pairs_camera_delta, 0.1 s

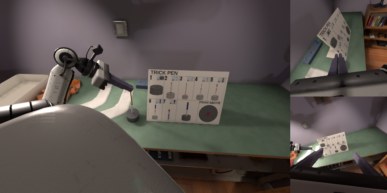R 310 23 51, 3 -13 99, 90 43 3, 128. L -72 -40 513, 72 35 60, 27 66 -70, 4. Head 46 43. Camera 555, 0 -73 -68

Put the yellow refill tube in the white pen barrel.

R: position x=+0 y=+0 z=+0 | L: position x=+0 y=+14 z=+13 grip=-4
